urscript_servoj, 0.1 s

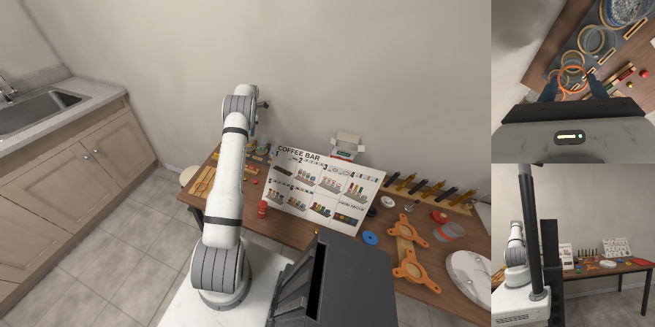R joints 73 58 54 0 68 61, 272 -686 150, 0 -1 -100, -72 70 -1, 59. Torso joints 476. Base. Head -66 47. Camera -44 77 757, 28 -62 -73, -91 -41 0
servoj([1.2719, 1.0101, 0.9441, 0.0020, 1.1805, 1.0705])
rq_move(119)
set_torso([0.476])
set_base([0.000, 0.000, 0.0000])
set_head([-1.1489, 0.8197])

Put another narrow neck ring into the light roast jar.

servoj([1.2726, 1.0137, 0.9435, 0.0021, 1.1778, 1.0697])
rq_move(142)
set_base([0.000, 0.000, -0.0001])
set_head([-1.1475, 0.8198])
